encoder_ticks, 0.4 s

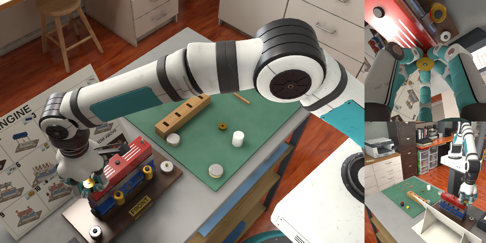R joints -47 44 74 0 62 -48, 505 476 186, 0 0 -100, -9 100 0, 23, tips 0 -19 146, 18 -6 147, 12 16 147, -11 16 147, -19 -7 147. Torso joints 757. Base. Camera 43 588 951, 47 -41 -78, -65 -76 1
1515,2548,2886,2048,2758,1499,23,0,-19,146,18,-6,147,12,16,147,-11,16,147,-19,-7,147,757,0,0,2048

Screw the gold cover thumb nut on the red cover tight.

1515,2546,2888,2048,2757,2050,8,0,-16,144,13,-4,144,6,11,143,-9,11,144,-12,-5,143,757,0,0,2048
